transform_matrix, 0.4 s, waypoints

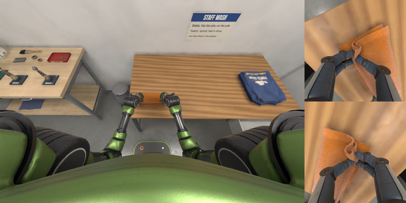R 502 -100 857, 19 0 -98, -85 -50 -17, 0, tips 0 -8 142, 12 7 144, -12 7 144. L 495 104 859, 18 0 -98, 85 -50 16, 0, tips 0 8 142, 12 -8 144, -12 -10 145. Base. Head 0 63. Camera 96 0 1663, 45 0 -89, 0 -100 0
right matrix: 0.494 -0.848 0.193 0.502 -0.864 -0.503 -0.001 -0.100 0.098 -0.166 -0.981 0.857; gripper: 0.000; thumb: 0.000 -0.008 0.142; index: 0.012 0.007 0.144; middle: -0.012 0.007 0.144
left matrix: 0.492 0.851 0.183 0.495 0.866 -0.500 -0.001 0.104 0.090 0.159 -0.983 0.859; gripper: 0.000; thumb: 0.000 0.008 0.142; index: 0.012 -0.008 0.144; middle: -0.012 -0.010 0.145
base: 0.000 0.000 0.000
head: -0.002 1.099

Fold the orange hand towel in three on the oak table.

right matrix: 0.510 -0.857 0.075 0.499 -0.859 -0.512 0.000 -0.099 0.038 -0.065 -0.997 0.852; thumb: 0.000 0.009 0.133; index: 0.012 -0.005 0.138; middle: -0.012 -0.007 0.137
left matrix: 0.507 0.859 0.073 0.491 0.861 -0.508 -0.002 0.105 0.035 0.064 -0.997 0.853; thumb: 0.000 -0.009 0.133; index: 0.012 0.005 0.138; middle: -0.012 0.005 0.138
